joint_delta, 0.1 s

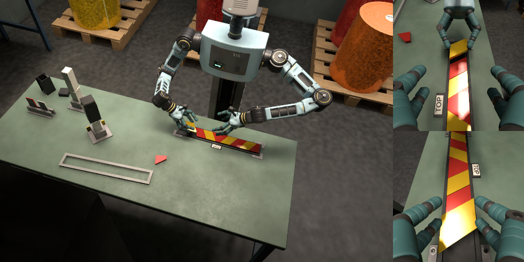R joints -3 25 -6 119 -105 91 -153, 368 -102 67, -2 78 -63, 100 2 0, 44, tips 19 -30 131, 19 30 131, -19 33 131, -19 -33 131. L joints 62 65 -80 127 -76 41 -133, 366 41 135, 1 -79 -61, -100 -1 0, 89, tips 19 53 131, 19 -53 131, -19 -53 131, -19 53 131. Torso joints 641. Base. Camera 1286 153 1297, -58 -14 -80, -30 95 5

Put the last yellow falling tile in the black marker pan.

R491500494475497484464501t500500500i500500500m500477495r500522495 L500500500500500500500501t500500500i500500500m500500500r500500500 B500500500
